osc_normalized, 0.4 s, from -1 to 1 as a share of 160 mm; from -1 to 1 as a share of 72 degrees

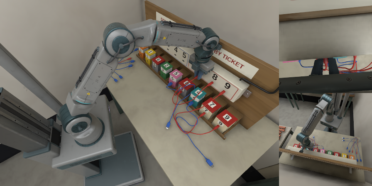R 685 73 198, 7 2 -100, 31 -95 0, 11. Base. Camera 314 -368 784, 7 60 -80, 96 -25 -10

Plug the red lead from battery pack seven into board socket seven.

[0.080, 0.025, 0.000, -0.002, 0.007, 0.000, 1.00, 0.000, 0.000, 0.000]
